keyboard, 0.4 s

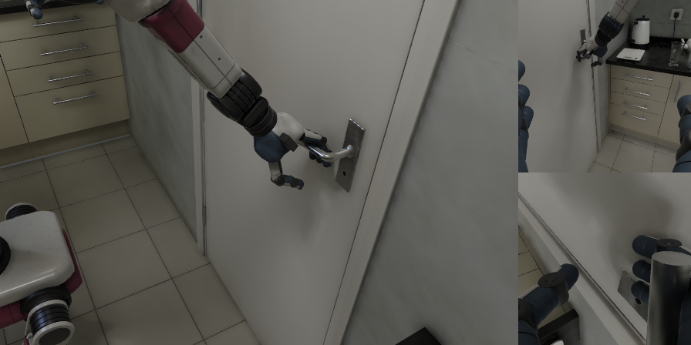R 131 568 694, 64 76 10, 60 -58 55, 47, tips 0 -33 145, 23 32 146, 0 32 146, -23 31 146. L -387 365 976, 80 7 -60, -60 9 -79, 126, tips 0 76 145, 23 -74 147, 0 -74 147, -23 -74 147. Camera 1517, 4 64 77, 100 -6 0

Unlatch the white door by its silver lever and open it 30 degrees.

R> d12 f12 s21 k14 l8 x3 ring 0 -1 1
